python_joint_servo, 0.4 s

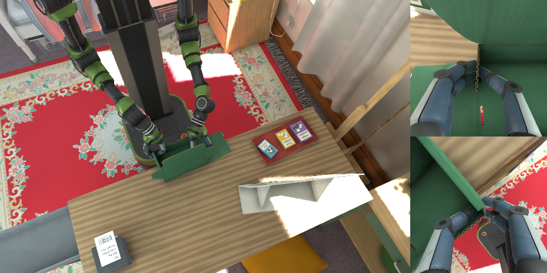R joints -18 -13 100 19 -42 125, 470 -102 894, 34 -15 -93, -54 -84 -6, 0, tips 0 -4 141, 12 14 146, -12 9 144. L joints -8 -8 85 59 -43 40, 558 104 894, 78 -3 -63, -6 -100 -3, 0, tips 0 5 144, 12 -9 146, -12 -8 147. Torso joints 775. Base. Camera 1025 -110 2198, -38 18 -91, 39 92 1
right.servo_j([-0.322, -0.233, 1.747, 0.325, -0.728, 2.176])
right.gripper.move(0.000)
right.move_thumb(0.000, -0.004, 0.141)
right.move_index(0.012, 0.014, 0.146)
right.move_middle(-0.012, 0.009, 0.144)
left.servo_j([-0.135, -0.138, 1.482, 1.035, -0.742, 0.699])
left.gripper.move(0.000)
left.move_thumb(0.000, 0.005, 0.144)
left.move_index(0.012, -0.009, 0.146)
left.move_middle(-0.012, -0.008, 0.147)
torso.move(0.775)
base.move(0.000, 0.000, 0.000)

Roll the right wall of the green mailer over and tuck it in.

right.servo_j([-0.277, -0.204, 1.744, 0.407, -0.832, 2.091])
right.move_thumb(0.000, -0.006, 0.141)
right.move_index(0.012, 0.015, 0.146)
right.move_middle(-0.012, 0.010, 0.144)
left.servo_j([-0.133, -0.125, 1.447, 1.042, -0.749, 0.692])
left.move_thumb(0.000, -0.017, 0.131)
left.move_index(0.012, 0.012, 0.137)
left.move_middle(-0.012, 0.011, 0.136)
